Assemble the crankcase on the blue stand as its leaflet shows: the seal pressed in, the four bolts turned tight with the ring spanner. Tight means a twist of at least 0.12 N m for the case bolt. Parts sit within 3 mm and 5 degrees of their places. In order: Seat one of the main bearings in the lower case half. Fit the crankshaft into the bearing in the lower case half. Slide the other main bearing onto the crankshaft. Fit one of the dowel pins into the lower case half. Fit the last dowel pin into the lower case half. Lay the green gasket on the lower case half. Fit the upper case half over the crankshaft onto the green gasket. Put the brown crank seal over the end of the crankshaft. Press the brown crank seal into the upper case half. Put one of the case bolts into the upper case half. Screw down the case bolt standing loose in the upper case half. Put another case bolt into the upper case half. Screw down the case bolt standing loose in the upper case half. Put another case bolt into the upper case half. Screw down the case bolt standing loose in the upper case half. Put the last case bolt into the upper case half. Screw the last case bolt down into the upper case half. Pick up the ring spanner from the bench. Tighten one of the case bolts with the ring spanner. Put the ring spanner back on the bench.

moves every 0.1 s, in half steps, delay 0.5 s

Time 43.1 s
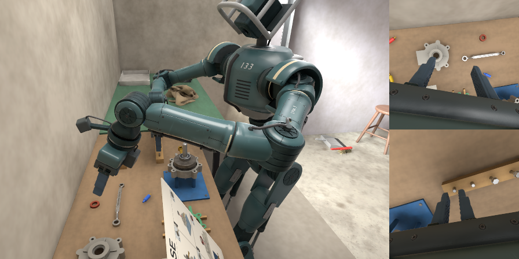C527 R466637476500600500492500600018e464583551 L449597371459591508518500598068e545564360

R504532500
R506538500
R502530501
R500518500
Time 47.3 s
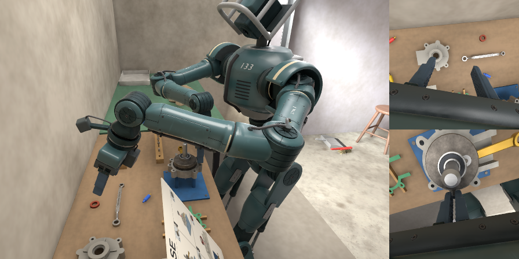C527 R509624434500600500492500600007e470573498 L449597372459591508518500598068e545564360

R500500500502500501510
R500500500502500501508
hold
hold
R500496500
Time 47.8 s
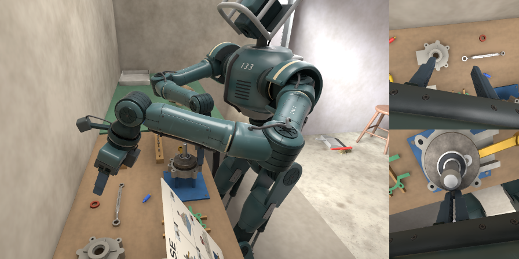C527 R509625434500600500492500600007e470573498 L449597372459591508518500598068e545564360

R500486500
R500476500
R500482500
hold
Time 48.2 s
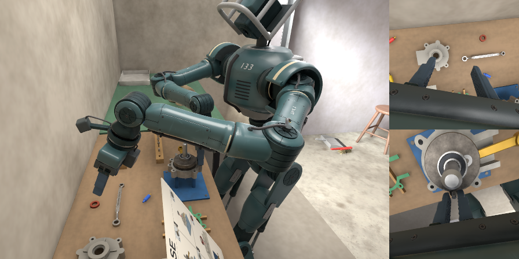C527 R509625434500600500492500600015e470573498 L449597372459591508518500598068e545564360

hold
R500500500500500500486
hold
hold
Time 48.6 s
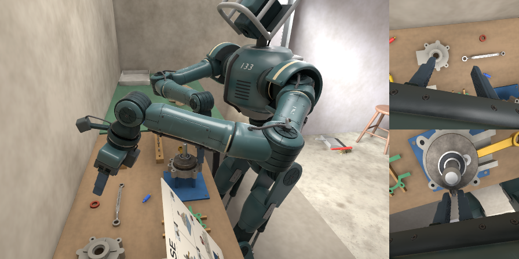C527 R509622434500600500492500600015e470572498 L449597372459591508518500598068e545564360

hold
hold
R500508500
R500516500
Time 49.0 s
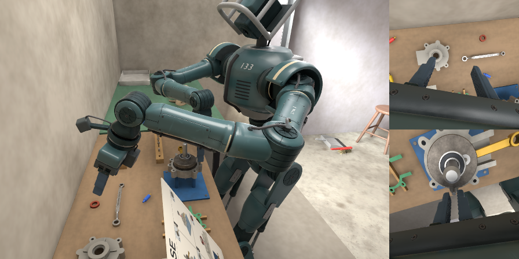C527 R509621434500600500492500600009e470571498 L449597372459591508518500598068e545564360

R500520500
R500524500
R498530499
R497534501
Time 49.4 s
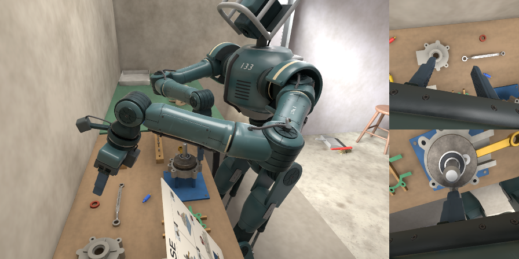C527 R509622434500600500492500600000e470571498 L449597372459591508518500598068e545564360

R499540502
R499542502
R497542501
hold
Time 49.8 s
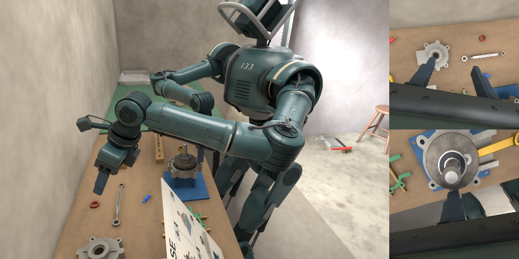C527 R509624434500600500492500600000e470572498 L449597372459591507518500598068e545564360

hold
R499520502
R497496503503500499518
R488462514501498498500
R475430529498496499500
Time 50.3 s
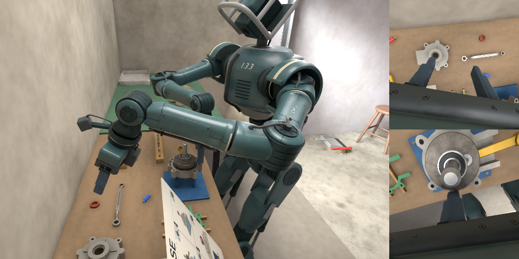C527 R509625434499600499492501600000e470573498 L449597372459591507518500598068e545564360

R458436552500494500500
R442464569500490500500
R432488578500488500500
R431498580500488500500
R433510581500488500500
